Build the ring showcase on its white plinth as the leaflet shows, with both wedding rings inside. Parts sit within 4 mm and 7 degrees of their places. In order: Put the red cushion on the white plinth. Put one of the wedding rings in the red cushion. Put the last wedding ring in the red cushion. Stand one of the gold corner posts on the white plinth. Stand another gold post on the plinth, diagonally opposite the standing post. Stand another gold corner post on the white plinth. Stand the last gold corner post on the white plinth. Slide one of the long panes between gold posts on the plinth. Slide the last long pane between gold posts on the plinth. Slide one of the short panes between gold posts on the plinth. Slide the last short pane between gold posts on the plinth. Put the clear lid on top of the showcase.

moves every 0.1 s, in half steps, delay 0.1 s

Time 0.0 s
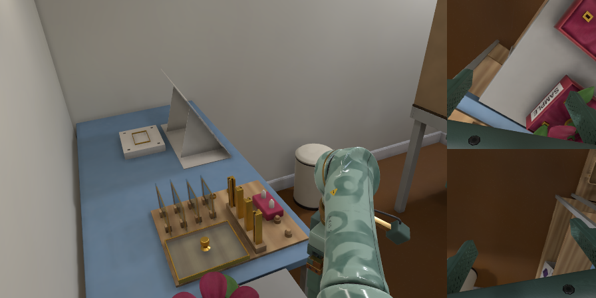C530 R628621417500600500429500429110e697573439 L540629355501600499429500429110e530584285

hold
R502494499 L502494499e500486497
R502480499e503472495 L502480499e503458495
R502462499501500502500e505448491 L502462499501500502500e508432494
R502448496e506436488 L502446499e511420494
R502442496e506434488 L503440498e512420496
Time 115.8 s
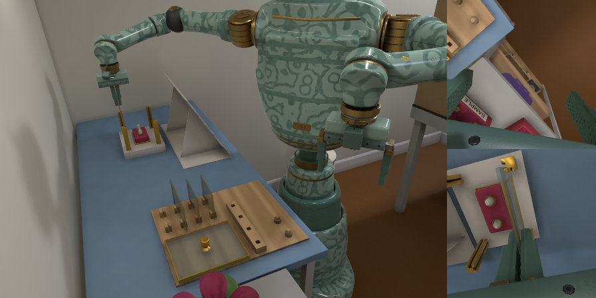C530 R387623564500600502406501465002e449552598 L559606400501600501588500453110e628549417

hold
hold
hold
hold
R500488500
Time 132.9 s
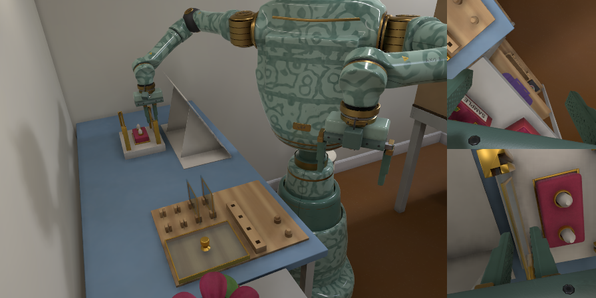C530 R414648575500600501407500464021e464556614 L558606400501600501588500453110e628549417

R502492499
R503474501
R503452501
R503432501
R502418495e517476510
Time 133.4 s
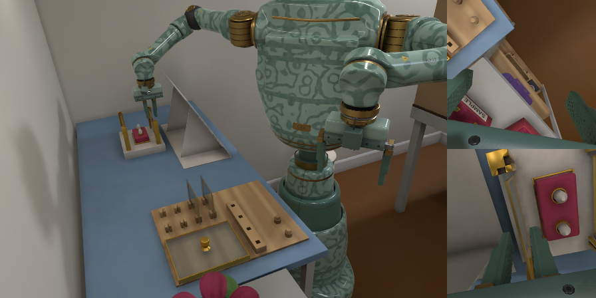C530 R414641575500600500407500464021e466554615 L558606400501600501588500453110e628549417

R503416481e514478507
R506426465e502484499
R510446444e485494489
R513466424
R516486410
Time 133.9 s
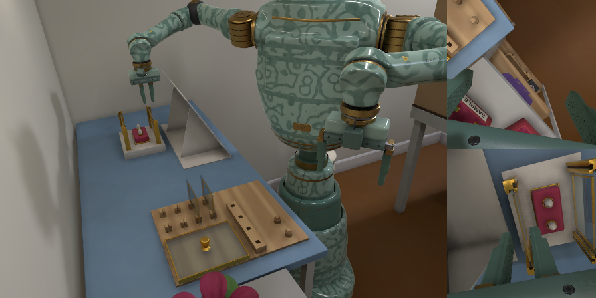C530 R416623566500600500407500464021e468549616 L559606400501600501588500453110e628549417

R519502402500498500500
R523508396
R529510394
R533510394
R540510396
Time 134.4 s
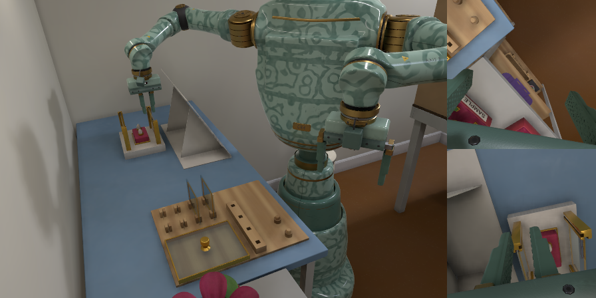C530 R422624539500600501407500464021e455551605 L558606400501600501588500453110e628549417

R545512398
R549512401499498498500
R550510403
R551510402
R552510404
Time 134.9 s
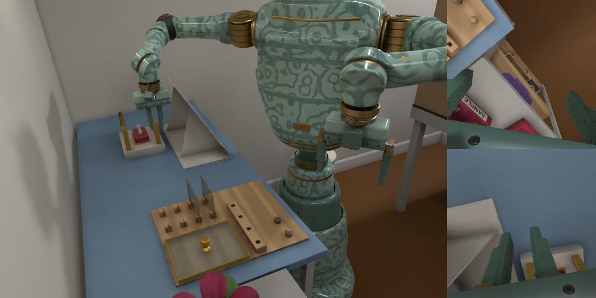C530 R434627512501600501407501463021e442556586 L558606400501600501588500453110e628549417

R551510402e470518402
R551510402498498501500
R552510404
R560512407
R563510410
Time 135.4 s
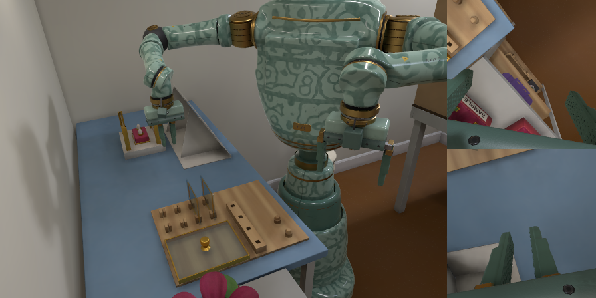C530 R447630489500600500407500462021e434562560 L558606400501600501588500453110e628549417

R569510412
R572510415
R576512420
R576514425
R568522434
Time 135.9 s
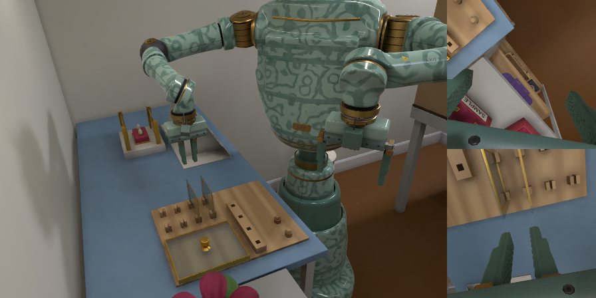C530 R468633464500600500407500462021e437567533 L558606400501600501588500453110e628549417

R557528447
R532532468
R514528486
R504516499
hold
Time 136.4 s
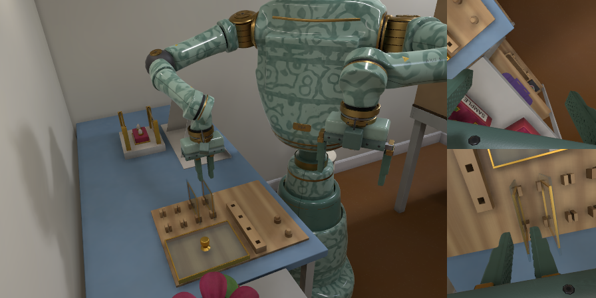C530 R478640454500600500407500462021e443573518 L558606400501600501588500453110e628549417

hold
R500498500500498500500
hold
hold
R501518502
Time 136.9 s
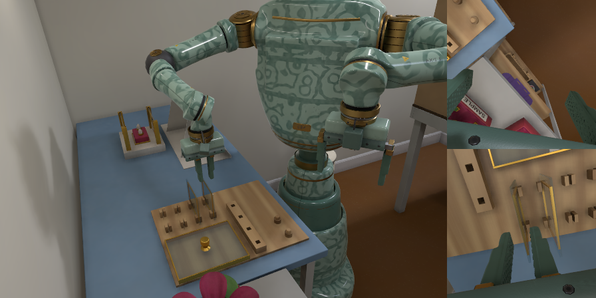C530 R478640454500600500408500461021e443573518 L559606400501600501588500453110e628549417

R500536500
R498548501
R498548501
R501542502
R500528500
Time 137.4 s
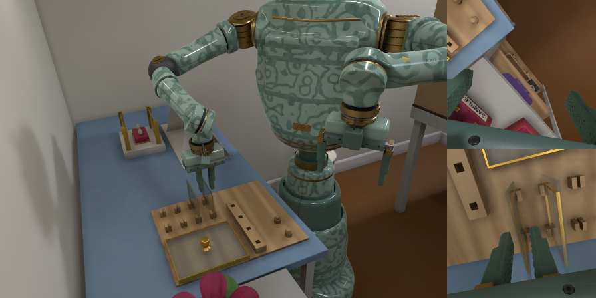C530 R478651454500600500408500461021e445577518 L558606400501600501588500453110e628549417

R501514502
hold
hold
R500498500500500500479
hold
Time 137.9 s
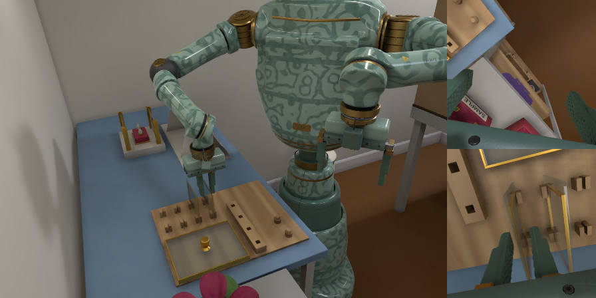C530 R478653454500600500408500461020e445580518 L559606400501600501588500453110e628549417

hold
hold
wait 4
R500480500
R501460502
R499438503
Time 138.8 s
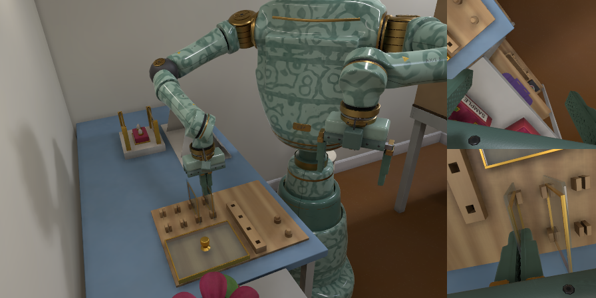C530 R478652454500600500408500461002e445579518 L558606400501600501588500453110e628549417

R498428505500502500500
R493420514500508500500
R484420526500516500500
R473430541500522500500
R463446553502528499500
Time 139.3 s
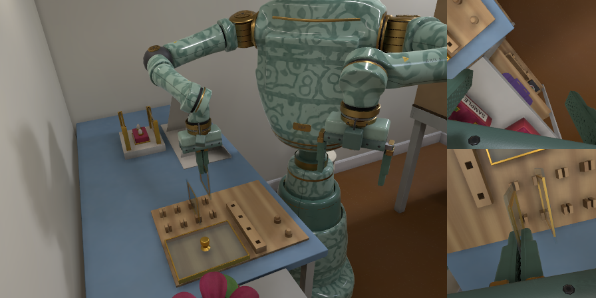C530 R476634457500600499406500467002e441569522 L559606400501600501588500453110e628549417

R456462563502532499500
R451474571502536499500
R447482577502538499500
R445484578500538500500
R445484578501538502500
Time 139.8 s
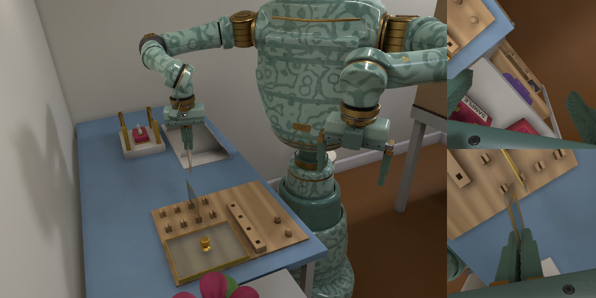C530 R465624471500600499400500492002e435564541 L558606400501600501588500453110e628549417

R446484580503538501500
R446486580502538499500
R445486578502538499500
R443484579500540500500
R445484578500540500500
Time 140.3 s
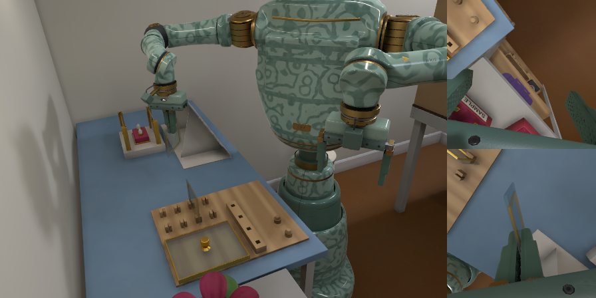C530 R449620494500600500405500530002e435560566 L558606400501600501588500453110e628549417

R446484580502538499500
R446484580503538501500
R445484578503538501500
R445484578500538500500
R445484578500538500500
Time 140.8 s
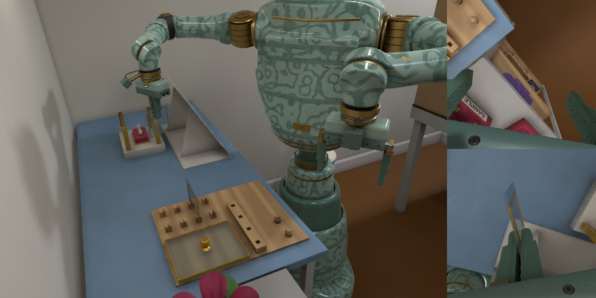C530 R435616513500600500419500559002e442555587 L558606400501600501588500453110e628549417

R445484578500538500500
R445484578502538499500e530496542
R445486578502538499500
R443490579500536500500
R444498580501532502500
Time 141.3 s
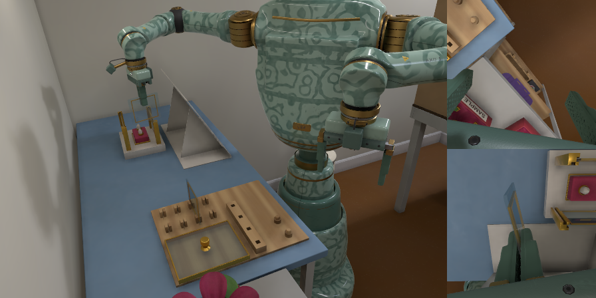C530 R419612535501600500448501585002e451552601 L559606400501600501588500453110e628549417

R452516569501522502500
R462534552502514499500
R477540529
R490536513501502502500
R501520502
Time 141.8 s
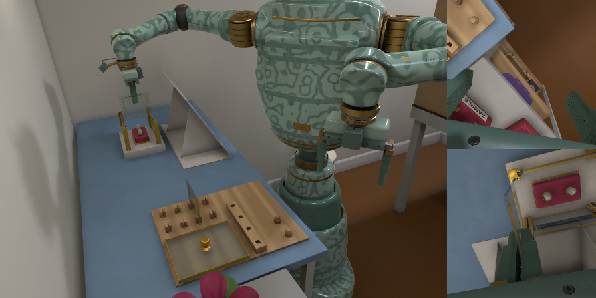C530 R408617550502600500464500593002e455551605 L559606400501600501588500453110e628549417

R503506501
hold
hold
hold
R502502499
R502506499
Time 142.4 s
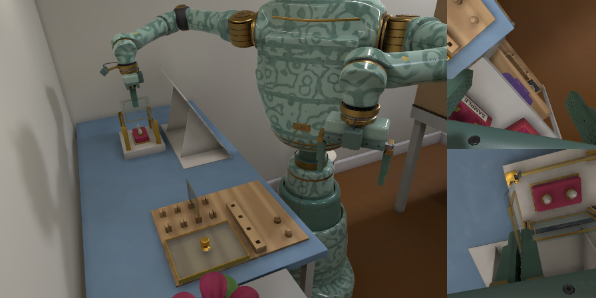C530 R407620551501600500464500593002e455552605 L558606400501600501588500453110e628549417

R501510497
R500510500
R500510500
R500510500
R500510500
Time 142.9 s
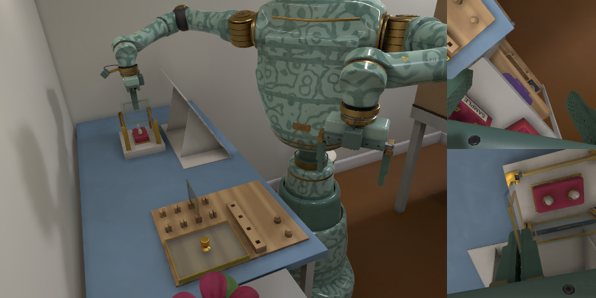C530 R407623551501600500464500593002e454552605 L558606400501600501588500453110e628549417

hold
hold
hold
R501520502
R500544500e493512492
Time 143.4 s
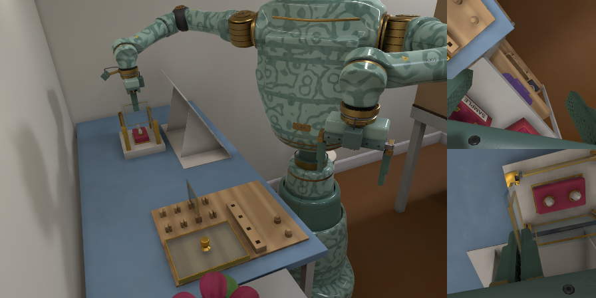C530 R407624551501600501464500593002e454552604 L558606400501600501588500453110e628549417

R500562500e493514492
R500568500e489514487
R502570499e484512483
R500566500
R500550500
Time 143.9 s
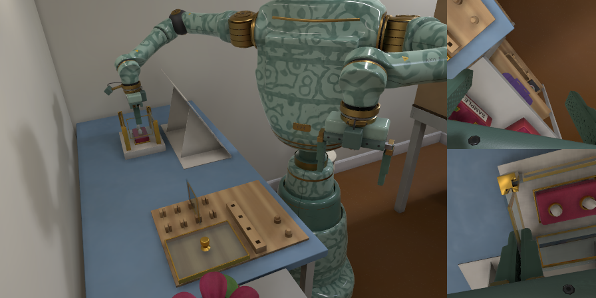C530 R407638551501600501464500593002e451555601 L558606400501600501588500453110e628549417

R501532502
R503516501
hold
hold
hold
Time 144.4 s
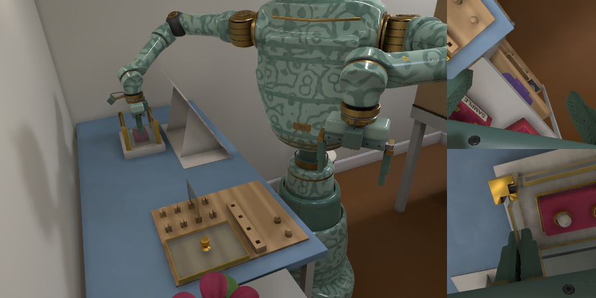C530 R407648551500600501464499593002e449556599 L559606400501600501588500453110e628549417

R500500500500500500500
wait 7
R500500500500500500519
hold
hold
hold
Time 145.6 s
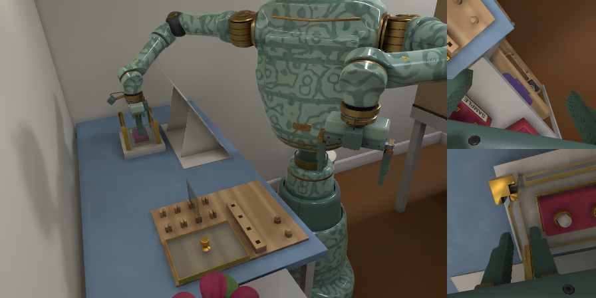C530 R407648551500600501464499593021e449556598 L559606400501600501588500453110e628549417

hold
R501486502
R501466502
R504450499
R506444493
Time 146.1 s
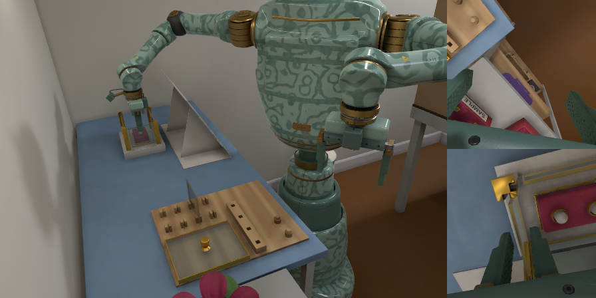C530 R407643551500600501464499593021e450556600 L558606400501600501588500453110e628549417

R517454472500496500500
R534472444499490498500
R545486424500478500500
R549496418500468500500
R548500421500462500500
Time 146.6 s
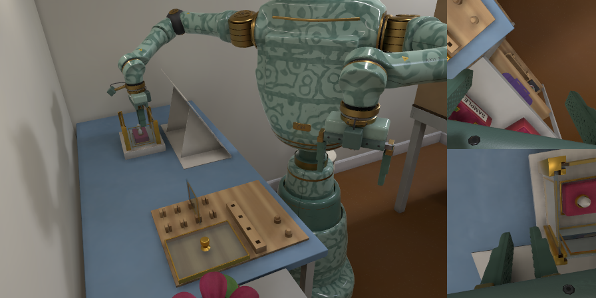C530 R415635538500600500454499589021e450554599 L558606400501600501588500453110e628549417

R547502423500460500500
R545502424500460500500
R544502427499460498500
R543500425497460499500
R544500427498460501500
